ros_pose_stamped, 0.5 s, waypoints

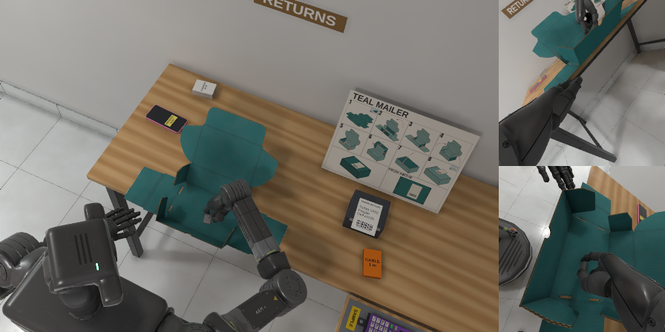R 462 -65 833, -10 -33 -94, 29 90 -34, 0, tips 33 78 95, 28 110 121, 5 40 64, -10 38 59, -22 38 55. L 281 230 760, 22 -9 -97, -90 37 -24, 30, tips 56 -104 74, 26 -144 97, 4 -153 102, -17 -145 97, -40 -122 85. Base. Camera -139 -363 2257, 49 19 -85, 43 -90 5
right_pose: {position: {x: 0.4621, y: -0.0651, z: 0.8335}, orientation: {x: -0.153, y: -0.973, z: 0.171, w: 0.023}}
right_gripper: {position: 0.0000}
right_thumb: {thumb_x: 0.0328, thumb_y: 0.0777, thumb_z: 0.0946}
right_index: {index_x: 0.0284, index_y: 0.1102, index_z: 0.1211}
right_middle: {middle_x: 0.0052, middle_y: 0.0398, middle_z: 0.0640}
right_ring: {ring_x: -0.0096, ring_y: 0.0381, ring_z: 0.0589}
right_little: {little_x: -0.0221, little_y: 0.0377, little_z: 0.0547}
left_pose: {position: {x: 0.2805, y: 0.2303, z: 0.7602}, orientation: {x: -0.554, y: 0.824, z: -0.098, w: 0.066}}
left_gripper: {position: 0.0296}
left_thumb: {thumb_x: 0.0557, thumb_y: -0.1037, thumb_z: 0.0745}
left_index: {index_x: 0.0263, index_y: -0.1436, index_z: 0.0971}
left_middle: {middle_x: 0.0042, middle_y: -0.1532, middle_z: 0.1021}
left_ring: {ring_x: -0.0174, ring_y: -0.1454, ring_z: 0.0974}
left_little: {little_x: -0.0399, little_y: -0.1225, little_z: 0.0854}
base: {forward: 0.0000, left: 0.0000, turn_left: 0.000}

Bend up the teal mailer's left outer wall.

right_pose: {position: {x: 0.4610, y: -0.0682, z: 0.8273}, orientation: {x: -0.153, y: -0.970, z: 0.187, w: 0.025}}
right_thumb: {thumb_x: 0.0325, thumb_y: 0.0781, thumb_z: 0.0949}
right_index: {index_x: 0.0284, index_y: 0.1070, index_z: 0.1224}
right_ring: {ring_x: -0.0096, ring_y: 0.0374, ring_z: 0.0588}
right_little: {little_x: -0.0220, little_y: 0.0375, little_z: 0.0549}
left_pose: {position: {x: 0.3159, y: 0.2251, z: 0.7527}, orientation: {x: -0.594, y: 0.795, z: -0.100, w: 0.075}}
left_gripper: {position: 0.0297}
left_thumb: {thumb_x: 0.0551, thumb_y: -0.1032, thumb_z: 0.0750}
left_middle: {middle_x: 0.0042, middle_y: -0.1532, middle_z: 0.1028}
left_ring: {ring_x: -0.0172, ring_y: -0.1445, ring_z: 0.0976}
left_little: {little_x: -0.0398, little_y: -0.1226, little_z: 0.0852}
base: {forward: 0.0000, left: -0.0001, turn_left: 0.000}
